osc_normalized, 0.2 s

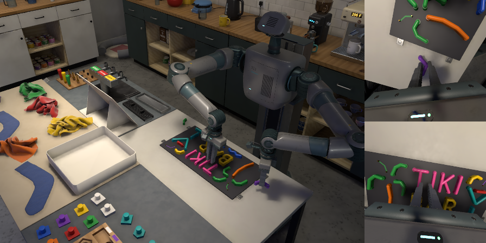R 552 49 59, 3 -5 -100, 2 -100 5, 17. L 482 322 55, -1 0 -100, -87 -49 1, 18. Base. Camera 1480 905 1171, -54 -62 -57, -75 66 -1

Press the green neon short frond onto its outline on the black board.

[-0.133, -0.303, 0.039, 0.006, 0.002, 0.088, 0.42, 0.067, -0.292, 0.050, -0.004, -0.003, -0.349, 0.90, 0.000, 0.000, 0.000]
